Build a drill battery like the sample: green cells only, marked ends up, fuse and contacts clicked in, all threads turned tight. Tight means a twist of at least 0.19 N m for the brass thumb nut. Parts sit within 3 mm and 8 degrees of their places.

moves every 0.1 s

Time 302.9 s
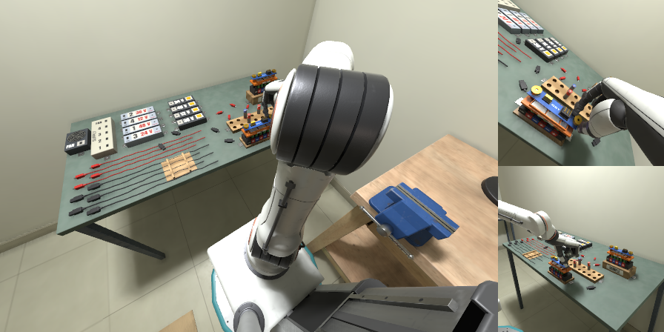C554 R526613408496600507446492584000t506554677i537580678m509563599r486558589l470558580e519525284

Ri495490496
Rt514509498i495490496
Rt514510497i494489495
Rt515511496i494489495
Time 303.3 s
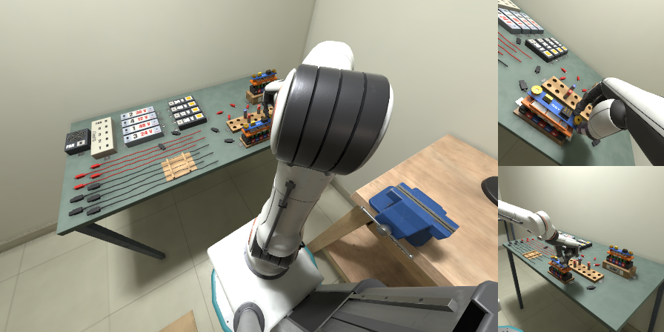C554 R526613408496600507446492584000t508552677i534582679m509563599r486558589l470558580e519525284

Rt515512496i494488495
Rt515513495i494487494
Rt514515495i495485494
Rt512516495
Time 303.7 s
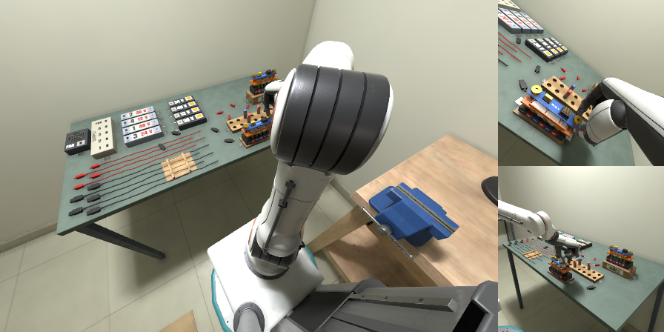C554 R526613408496600507446492584005t515548676i526586678m509563599r486558589l470558580e519525284

Rt505499500i498501500
Rt503496500i500504500
Rt502495500i500504500
Rt498497500i504502500
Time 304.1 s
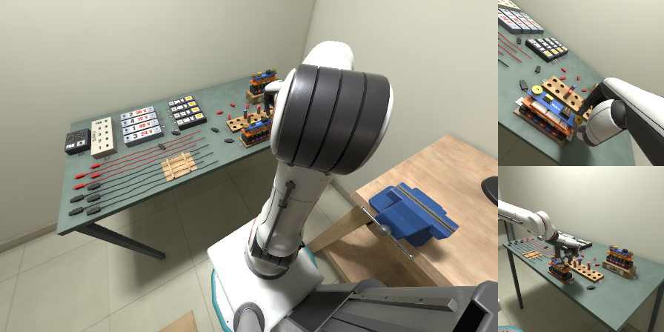C554 R526613408496600507446492584011t520544677i522589678m509563599r486558589l470558580e519525284

Rt490501500i509499500
Rt485506500i514495500
Rt485509500i513492500
Rt493509499i507492499
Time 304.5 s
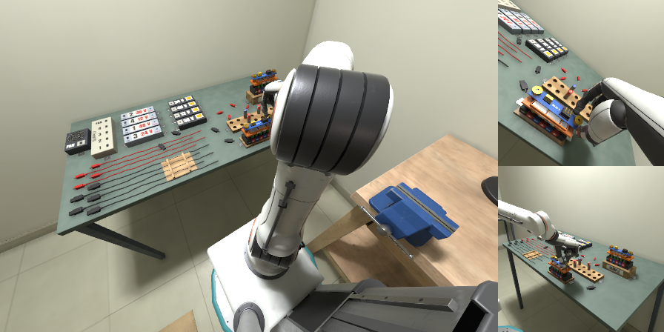C554 R525613407496600507446492584008t508546677i535587678m509563599r486558589l470558580e519525284

Rt503511499i498489498
Rt511514498i493485496
Rt512514498i492483495
Rt513509499i495489496
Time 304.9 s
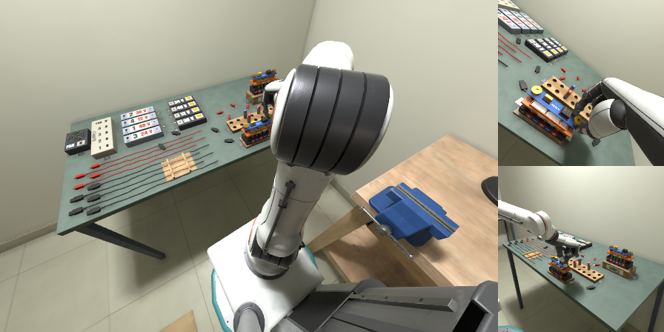C554 R526613408496600507446492584000t506554676i536580678m509563599r486558589l470558580e519525284

Rt513509499i495490496
Rt515509498i495490496
Rt515510497i494489495
Rt516511496i494488495
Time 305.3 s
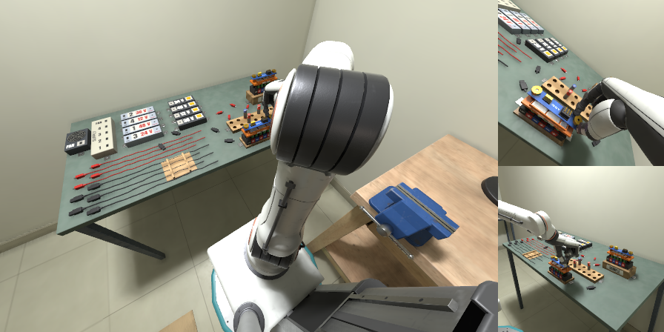C554 R526613408496600507446492584001t509551677i533583679m509563599r486558589l470558580e519525284

Rt516513495i494487494
Rt515514495i495486494
Rt513515495i497485494
Ri499484495
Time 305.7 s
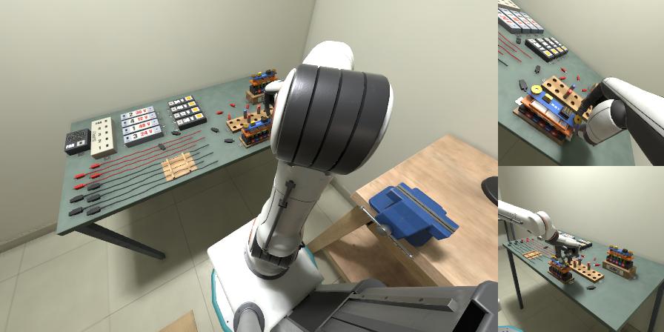C554 R526613408496600507446492584006t518547676i524586678m509563599r486558589l470558580e519525284

Rt503497500i498502500
Rt501495500i499505500
Rt499495500i502504500
Rt493499500i508501500
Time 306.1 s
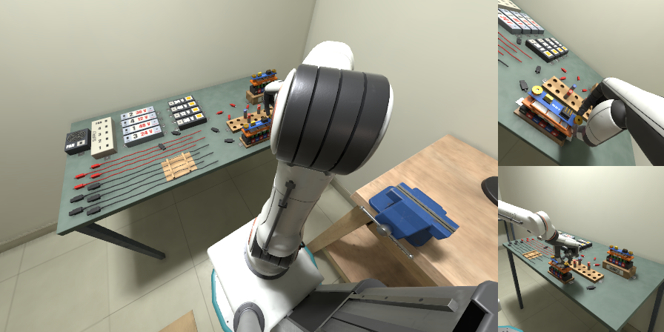C554 R525613407496600507446492584013t521543677i523590678m509563599r486558589l470558580e519525284

Rt486504500i513497500
Rt484508500i514493500
Rt489509500i509492500
Rt499510499i501490498
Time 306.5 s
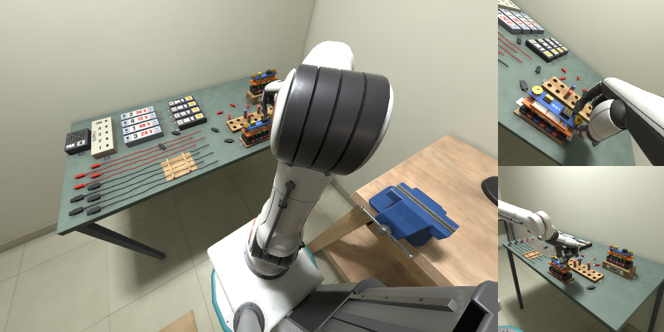C554 R526613408496600507446492584004t503549677i539585679m509563599r486558589l470558580e519525284

Rt509513498i495486496
Rt513514498i493483495
Rt513509499i494489496
Rt513508499
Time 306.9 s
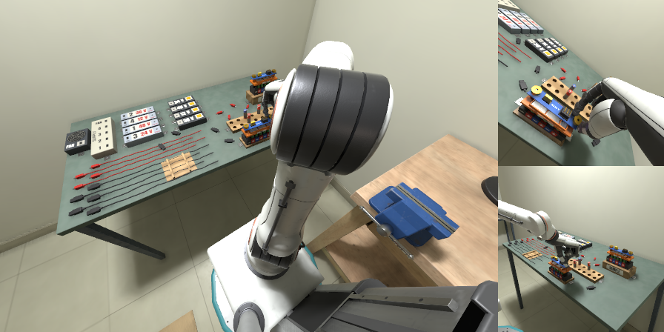C554 R526613408496600507446492584000t506554676i536580678m509563599r486558589l470558580e519525284

Rt514509498i494489496
Rt514510497i494489495
Rt515511497i494488495
Rt515512496i494487495
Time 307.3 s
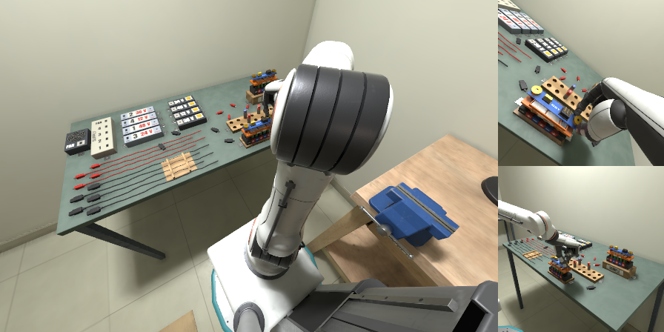C554 R526613408496600507446492584002t511550677i531584679m509563599r486558589l470558580e519525284

Rt514514495i495486494
Rt513515495i496485495
hold
Rt504499500i498501500
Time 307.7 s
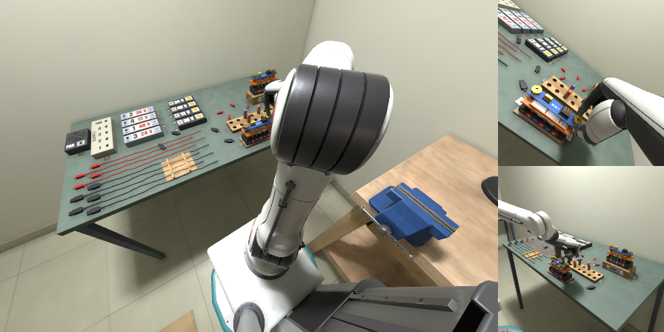C554 R526613408496600507446492584006t519547677i524586679m509563599r486558589l470558580e519525284

Rt502496500i499504500
Rt501495499i500504499
Rt496498499i505502499
Rt489501500i511499500
